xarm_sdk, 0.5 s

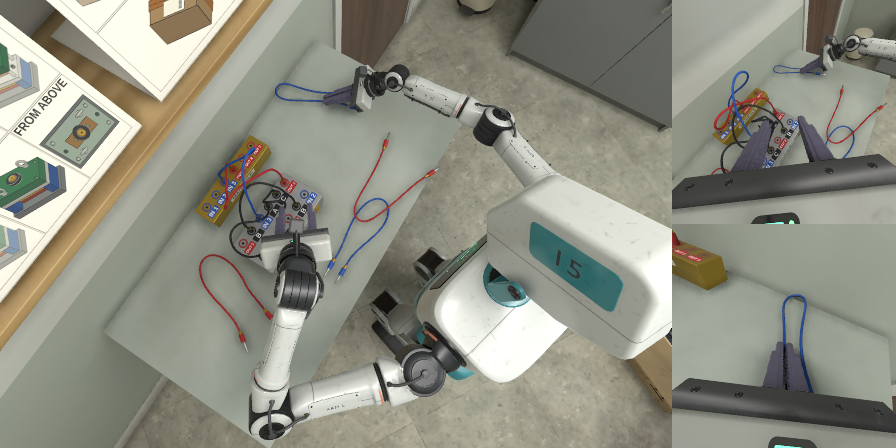R 775 -136 17, 61 51 -61, 64 -77 0, 4. L 471 215 307, 59 -39 -71, -55 -83 0, 50. Base. Camera 255 284 1085, 17 -15 -97, -66 -75 0
right.set_servo_cartesian([775.5, -136.4, 16.8, -179.9, -52.4, 39.8])
right.set_gripper_position(29)
left.set_servo_cartesian([471.4, 214.6, 307.5, -179.7, -45.1, -33.8])
left.set_gripper_position(333)
base.move(0.0, 0.0, 0.0)

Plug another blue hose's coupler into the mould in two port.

right.set_servo_cartesian([775.0, -135.7, 13.9, -179.7, -52.1, 39.8])
right.set_gripper_position(0)
left.set_servo_cartesian([467.8, 204.3, 318.1, -179.6, -45.1, -39.9])
